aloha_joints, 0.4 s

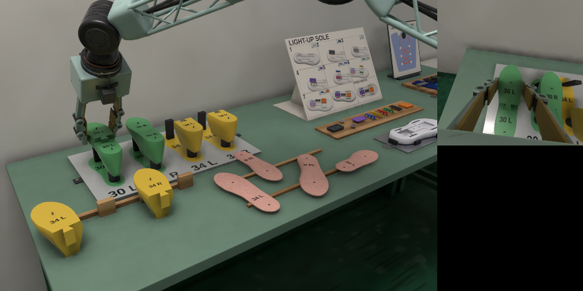R joints 46 60 50 -24 51 57, 755 -907 114, 0 -46 -89, -100 0 0, 67. Torso joints 27. Camera 1027 97 570, -49 -75 -45, -83 55 0
[0.802, 1.055, 0.876, -0.425, 0.896, 0.989, 0.38, 0.027]

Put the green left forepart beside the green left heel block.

[0.802, 1.061, 0.879, -0.428, 0.888, 0.994, 0.32, 0.027]
